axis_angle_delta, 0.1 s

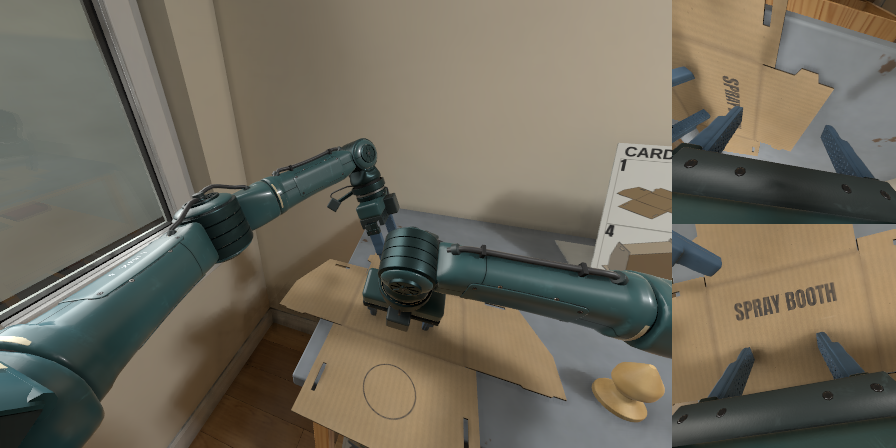R 449 35 18, 41 0 -91, 0 -100 0, 80. L 599 82 53, -10 -43 -90, 99 0 -11, 100. Base. Camera 113 31 398, 80 30 -52, 35 -94 0

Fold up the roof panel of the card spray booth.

right position: -0.3 -0.1 -1.1; rotation: -0.07 0.99 0.08 1.6; gripper: 8.0
left position: 0.1 -0.1 -0.4; rotation: -0.56 -0.53 -0.64 0.5
base: 0.0 0.0 0.0
